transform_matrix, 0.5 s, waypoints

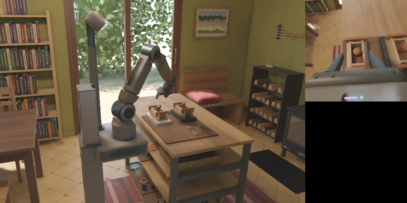R 445 384 229, -1 69 -73, 100 2 1, 70. Base. Camera -319 -1431 863, 34 88 -32, 94 -35 1
matrix: -0.017 1.000 -0.009 0.445 0.727 0.018 0.686 0.384 0.686 0.005 -0.727 0.229; gripper: 0.070
base: 0.000 0.000 0.000

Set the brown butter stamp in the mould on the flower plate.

done
